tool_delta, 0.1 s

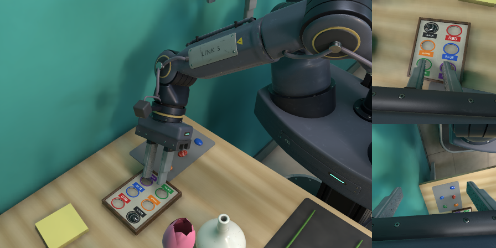R 95 344 758, 0 100 0, 61 0 -79, 110. L -65 581 474, -21 83 -52, -79 17 59, 29. Camera 1366, 0 68 74, 100 0 0

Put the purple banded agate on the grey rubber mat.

R500500500500500500500 L502501497499496501500
